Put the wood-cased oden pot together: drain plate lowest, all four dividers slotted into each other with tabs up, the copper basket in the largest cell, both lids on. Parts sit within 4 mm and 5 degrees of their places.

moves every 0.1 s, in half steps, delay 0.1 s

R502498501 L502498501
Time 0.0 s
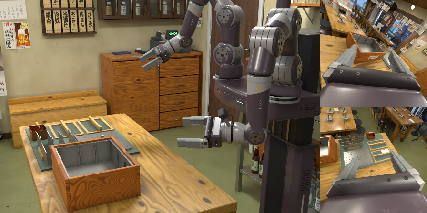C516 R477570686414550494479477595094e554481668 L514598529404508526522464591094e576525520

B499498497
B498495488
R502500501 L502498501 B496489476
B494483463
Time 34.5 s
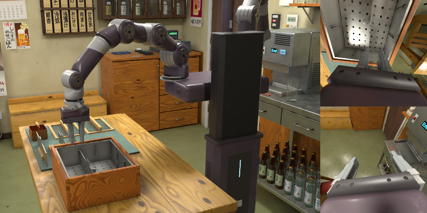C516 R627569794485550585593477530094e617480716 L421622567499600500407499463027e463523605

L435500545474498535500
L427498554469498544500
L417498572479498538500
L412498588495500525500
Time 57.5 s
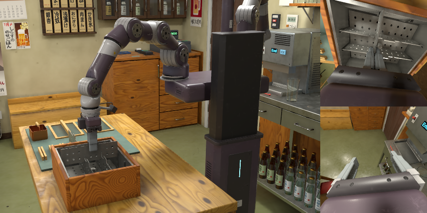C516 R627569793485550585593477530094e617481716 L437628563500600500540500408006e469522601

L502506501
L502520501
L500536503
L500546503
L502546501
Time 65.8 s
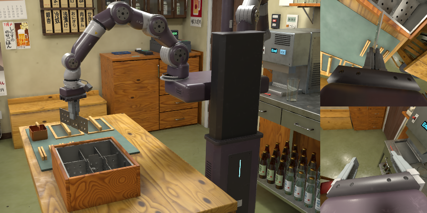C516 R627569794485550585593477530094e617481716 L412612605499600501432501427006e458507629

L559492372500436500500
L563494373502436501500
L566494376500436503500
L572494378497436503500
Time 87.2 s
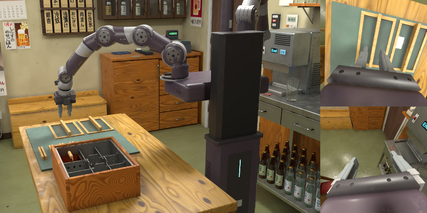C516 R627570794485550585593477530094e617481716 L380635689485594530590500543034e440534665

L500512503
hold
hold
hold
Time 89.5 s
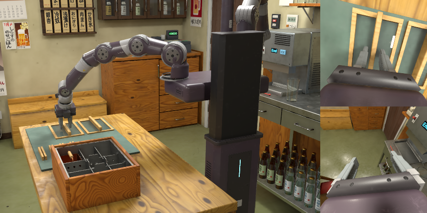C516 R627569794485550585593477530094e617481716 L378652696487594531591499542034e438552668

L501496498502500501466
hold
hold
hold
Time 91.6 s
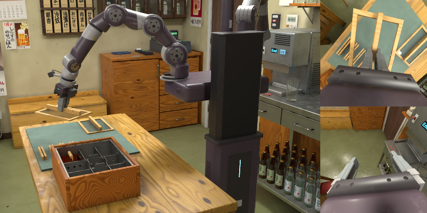C516 R627569794485550585593477530094e617481716 L389615646470594518550499586013e452510645

L551490366498456499500
L557490368498456499500
L560490371498456499500
L563490373497456500500
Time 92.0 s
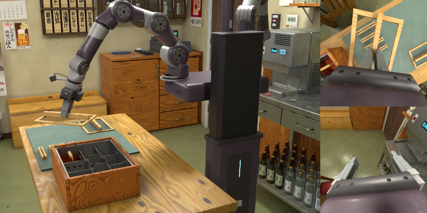C516 R627569794485550585593477530094e617481716 L399613618466594508521499598013e459506633

L566490376497456500500
L572490378498456499500
L575490380498456499500
L575490390500458500500
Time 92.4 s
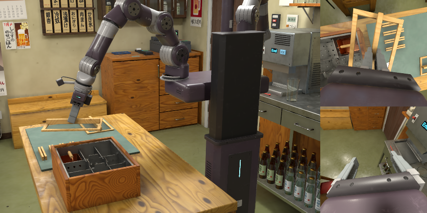C516 R627569794485550585593477530094e617481716 L413611592465594497490499600013e468503622

L570492402500462500500
L559496422498468499500
L545502442498474499500
L529510464498482499500
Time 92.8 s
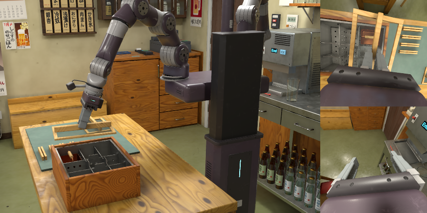C516 R627569794485550585593477530094e617481716 L426610574467594489466499594013e475502613

L515512481
L507508495
hold
L502498501499498502500
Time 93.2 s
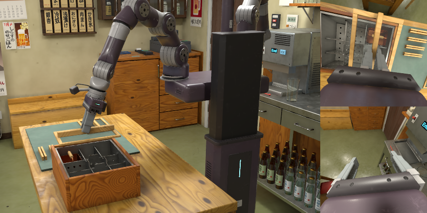C516 R627569794485550585593477530094e617481716 L429612570468594486461500592013e476504611

hold
L502496501500500500500
hold
hold
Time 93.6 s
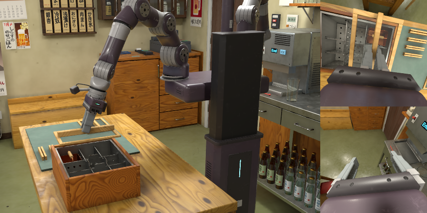C516 R627569794485550585593477530094e617481716 L429612570468594486460500592013e476504611

hold
L500498503
L499498504
L501498506
hold
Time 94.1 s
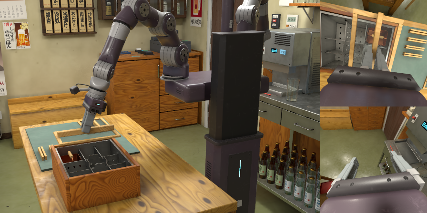C516 R627569794485550585593477530094e617481716 L428612570468594486460500592013e476504611

L500498503
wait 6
L502508501
L502520501
L502536501
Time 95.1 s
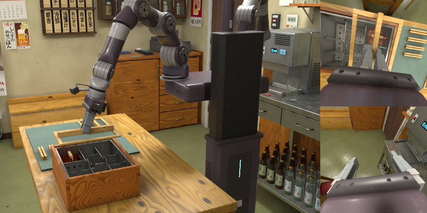C516 R627569794485550585593477530094e617481716 L428613570468594486460500592013e476504611

L500544503
L502544504
L503536503498500499500
L503526503
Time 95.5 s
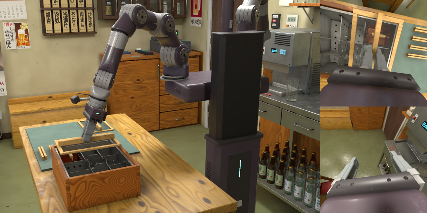C516 R627569794485550585593477530094e617481716 L428622571468594486460500592013e474511608

L500520503
L499512504
L498506506
hold
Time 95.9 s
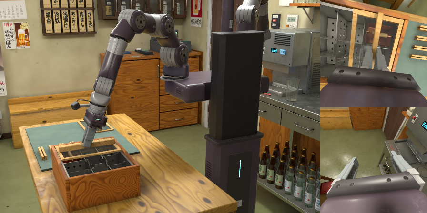C516 R627569794485550585593477530094e617481716 L429627571469594486460500592013e473515608

L500500503500500500500
hold
hold
L500498503
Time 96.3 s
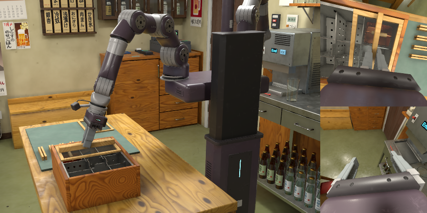C516 R627569794485550585593477530094e617481716 L428627571468594486460500592013e472515608

hold
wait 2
L499498502500500500521
hold
hold
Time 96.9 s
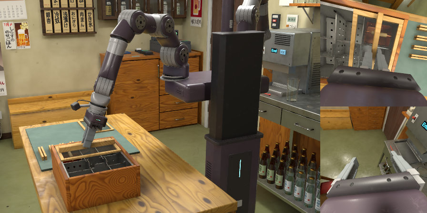C516 R627569794485550585593477530094e617481716 L428627571468594486460500592028e472515608

L502500501
hold
L502498501
hold
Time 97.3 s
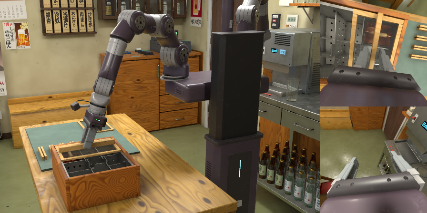C516 R627569794485550585593477530094e617481716 L428628571469594486460500592034e472515608

hold
hold
hold
L502498501
L503498500
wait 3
L500488503
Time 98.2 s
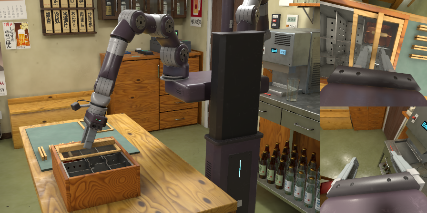C516 R627569794485550585593477530094e617481716 L429627571469594486460500592034e473515608

L496474505
L487454510500506500500
L471442520498512499500
L439454540495524496500
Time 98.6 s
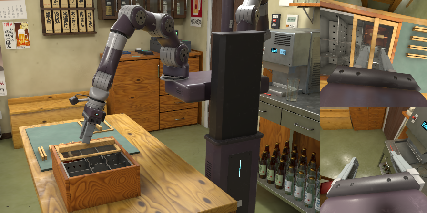C516 R627569794485550585593477530094e617481716 L427621572468594487463500593034e473511609

L409476563489534494500
L397498581483538496500
L400508594480538499500
L410510602483536499500
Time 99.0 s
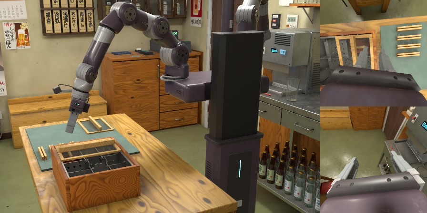C516 R627569794485550585593477530094e617481716 L408617586468594486486510598034e464508617

L417508613486536501500
L428508622493536502500
L441508628499534502500
L450510633499534502500
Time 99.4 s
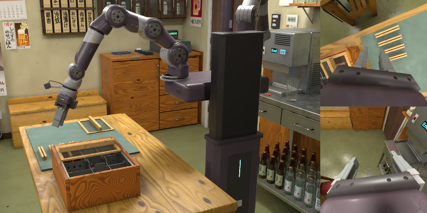C516 R627569794485550585593477530094e617481716 L392619609465593486512519598034e454510630

L461510636500532500500
L472510640500532500500
L484510642502532501500
L497510642502532501500
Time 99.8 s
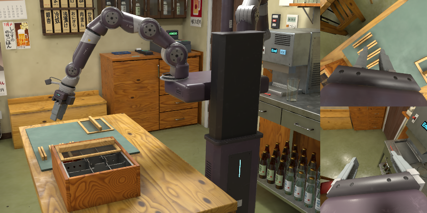C516 R627569794485550585593477530094e617481716 L384622637463593494534520592034e448512644

L507510643502534501500
L518508642500534500500
L529510641501534498500
L543512639505536491500
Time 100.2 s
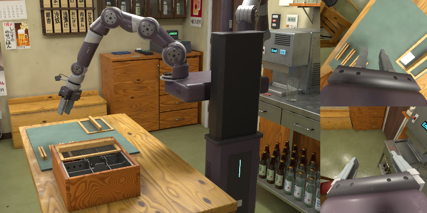C516 R627569794485550585593477530094e617481716 L386624666462593503555520581034e448513659

L557512635507538485500
L571512631509542479500
L580512620509542476500
L582518601507540479500
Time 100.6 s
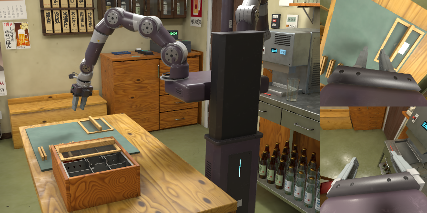C516 R627570794485550585593477530094e617481716 L399627694476596515577509563034e450514672

L578528582503536484500
L557540557503526490500
L533548535502516494500
L513540516
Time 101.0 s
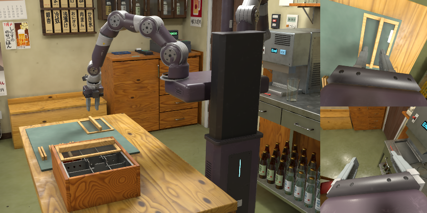C516 R627570794485550585593477530094e617481716 L412634709489597521589501545034e453517681

L503526505
L502510501
hold
hold
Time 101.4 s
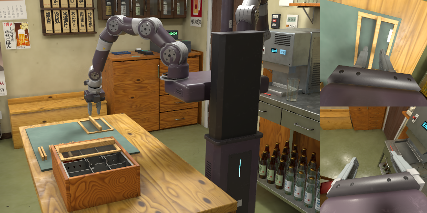C516 R627570794485550585593477530094e617481716 L413639711490597521590500543034e451523683

hold
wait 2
L501498496
hold
hold
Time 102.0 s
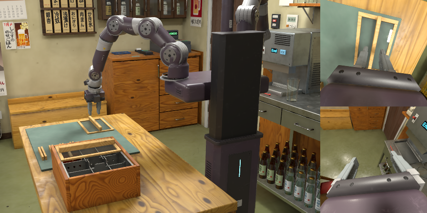C516 R627570794485550585593477530094e617481716 L413639710490597521590500543034e451522683

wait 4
L502506501500502500500
L501518506
L500532510500502500500
L498542512
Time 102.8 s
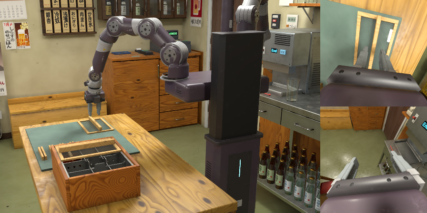C516 R627570794485550585593477530094e617481716 L413641711490597521591500543034e451524684

L497542510
L496536507
L496526505
L499518502
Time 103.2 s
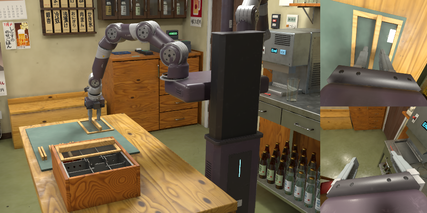C516 R627570794485550585593477530094e617481716 L412649713491597521591500542034e449532686

L500508500
hold
hold
L503498500500500500466
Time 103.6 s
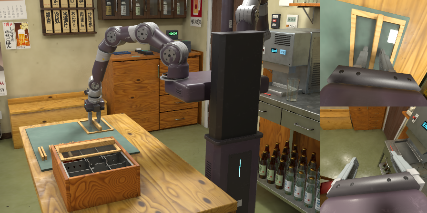C516 R627570794485550585593477530094e617481716 L412652714490597521591500542034e448535686

hold
L501498498
hold
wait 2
L501486498
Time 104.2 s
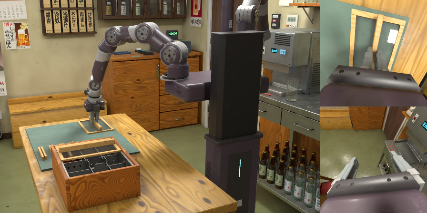C516 R627570794485550585593477530094e617481716 L412652714490597521591500542013e448535686

L501472498
L501446498
L502422494
L498396480500496500500
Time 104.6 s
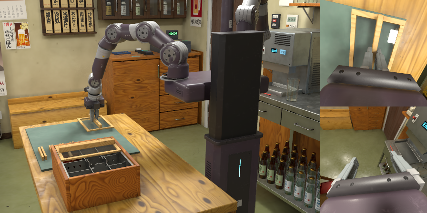C516 R627570794485550585593477530094e617481716 L412647714490597521591500542013e449530686

L495382462500490500500
L489390431500480500500
L486412403498472499500
L481442378498468499500
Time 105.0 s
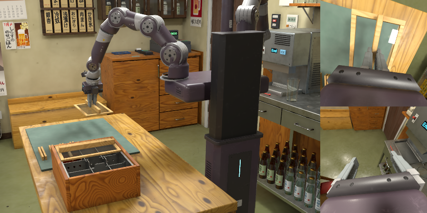C516 R627570794485550585593477530094e617481716 L411625706488597521587500549013e454512679

L481468365498466499500
L484484360500466500500
L489490356500466500500
L496494357497466500500
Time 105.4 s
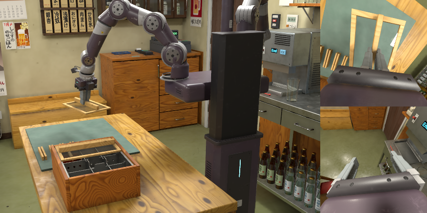C516 R627569794485550585593477530094e617481716 L406616680484597518573499568013e456504663

L500492358497468500500
L505492359498470499500
L510492358498470499500
L516494358497470500500
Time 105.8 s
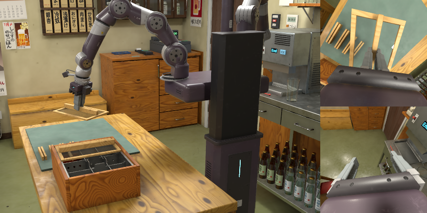C516 R627569794485550585593477530094e617481716 L406615651481597514556499583013e457502647

L520492359497470500500
L528492360497470500500
L532492361499470502500
L535494363500470500500
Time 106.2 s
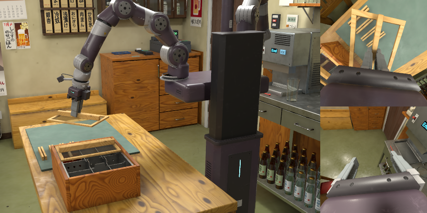C516 R627569794485550585593477530094e617481716 L409614621478597509537499593013e461502632

L541492363498468499500
L545492364497468500500
L550492367497466500500
L554492368498466499500
